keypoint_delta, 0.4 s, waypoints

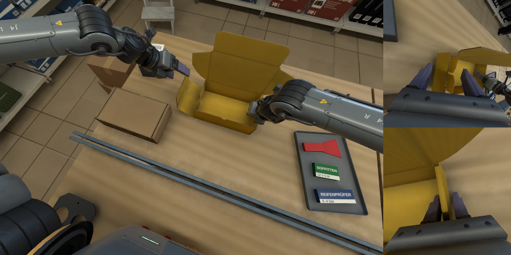R 271 579 290, 13 91 38, 95 0 -32, 30. L -49 457 400, 58 78 25, 81 -51 -29, 70. Base. Camera 1466, 0 93 36, 100 0 0

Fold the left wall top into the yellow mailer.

R500506499502498504502498504 L452573517520468492536492487 B500500500
